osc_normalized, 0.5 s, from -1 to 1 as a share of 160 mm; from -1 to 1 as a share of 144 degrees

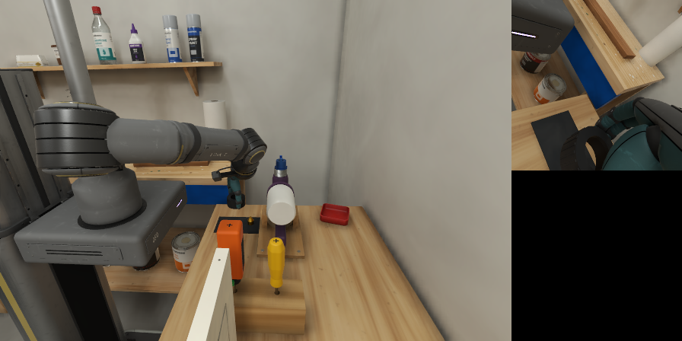R 340 122 135, 0 0 -100, -39 92 0, 44, tips 13 10 104, 18 68 105, 4 67 105. Base. Camera 452 -501 486, -8 92 -38, 100 7 -2

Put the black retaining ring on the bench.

[-0.166, -0.096, -0.547, 0.001, 0.001, -0.029, 0.28, 0.000, 0.008, 0.000, -0.005, -0.006, 0.000, 0.000, 0.000, 0.000, 0.000, 0.000, 0.000]
